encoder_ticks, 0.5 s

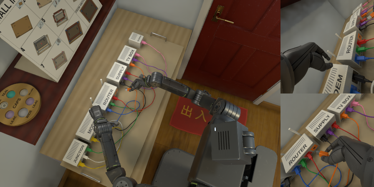R joints 15 30 -6 100 34 -69 97, 586 -267 106, 46 71 -53, 47 -70 -54, 3, tips 15 27 104, 14 49 105, 5 38 53, -8 36 47, -18 35 43. L joints 71 16 -82 64 55 -26 12, 691 -39 158, 36 -18 -92, -63 67 -38, 3, tips 13 -27 104, 13 -50 105, 5 -37 62, -8 -33 56, -18 -33 50. Torso joints 775. Base. Camera 317 285 1397, 14 -39 -91, -91 -40 3
2223,2387,1982,3186,2436,1259,3155,3,15,27,104,14,49,105,5,38,53,-8,36,47,-18,35,43,2858,2225,1116,2779,2673,1750,2180,3,13,-27,104,13,-50,105,5,-37,62,-8,-33,56,-18,-33,50,775,0,0,2048

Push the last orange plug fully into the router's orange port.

2248,2342,2011,3092,2552,1258,3266,0,16,39,100,16,37,101,5,38,53,-9,36,47,-18,34,43,2872,2104,1059,2570,2823,1762,1949,4,12,-28,104,13,-50,105,5,-37,62,-8,-33,56,-18,-33,49,775,0,0,2048
